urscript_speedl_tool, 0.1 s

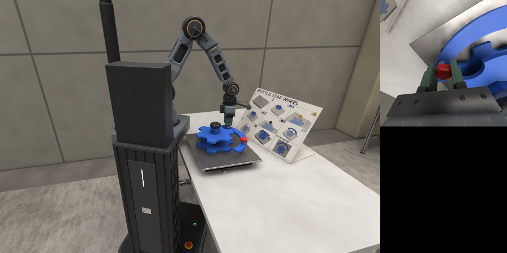R 207 471 1061, 0 100 0, -4 0 -100, 30. Base. Camera 607, 0 42 91, 100 0 0

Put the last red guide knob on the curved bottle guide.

speedl(in_tool([0.000, 0.001, 0.018, 0.00, 0.00, 0.00]), a=5)
rq_move(200)
set_base([0.000, 0.000, 0.00])
